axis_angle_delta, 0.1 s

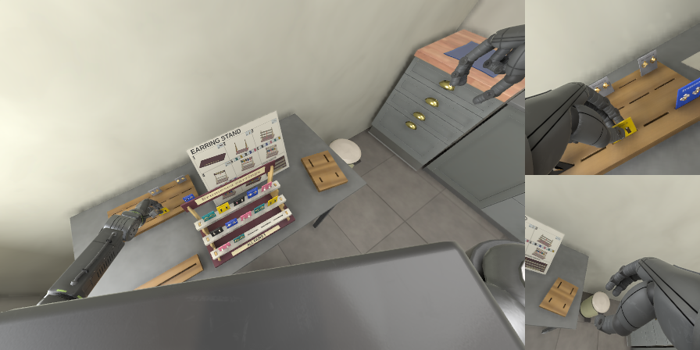R 359 -400 1371, 0 0 -100, 100 0 0, 36, tips 13 15 104, 20 63 105, 5 63 105, -9 34 56, -18 32 50. L 449 358 840, 12 -28 -95, -92 -39 0, 1, tips 13 -32 105, 20 -45 105, 5 -45 105, -8 -34 55, -18 -33 50. Base. Camera 118 -10 1575, 51 -7 -86, -14 -99 0

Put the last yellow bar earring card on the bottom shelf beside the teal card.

right position: 0.0 0.0 0.0; rotation: 0.85 0.53 -0.02 0.1; gripper: 3.6; thumb: 0.0 -0.1 0.0; index: 0.0 0.1 0.0; middle: 0.0 0.0 0.0; ring: 0.0 0.0 0.0; little: 0.0 0.0 -0.1
left position: 0.0 0.0 0.0; gripper: 0.0; thumb: 0.0 -0.1 -0.1; index: 0.0 0.2 0.1; middle: 0.0 0.0 -0.1; ring: 0.0 0.0 -0.1; little: 0.0 0.0 0.0
base: 0.0 0.0 0.0
